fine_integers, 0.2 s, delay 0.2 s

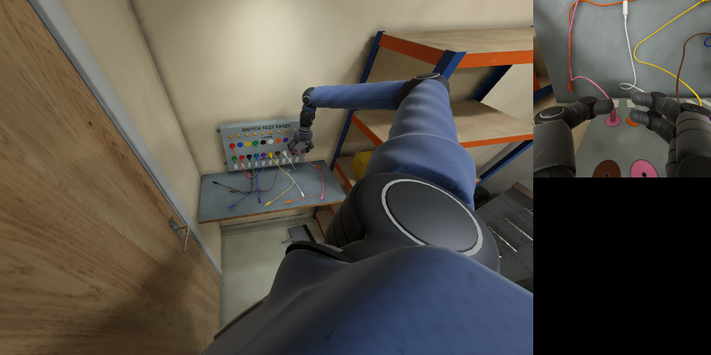R 606 -835 198, 7 -3 -100, 61 79 2, 23, tips 0 -24 158, 15 22 160, -15 22 160. Base. Head -44 46. Camera 112 -68 912, 49 -48 -73, -70 -72 0
60577,-83544,19802,9891,29052,-107,2313,0,-2357,15849,1517,2211,16001,-1517,2201,16008,0,0,0,-7722,8085

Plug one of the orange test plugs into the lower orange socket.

55223,-92978,19015,10749,28908,-215,2311,0,-2427,15839,1517,2247,15997,-1517,2168,15993,-1,-7,-4,-7718,8085
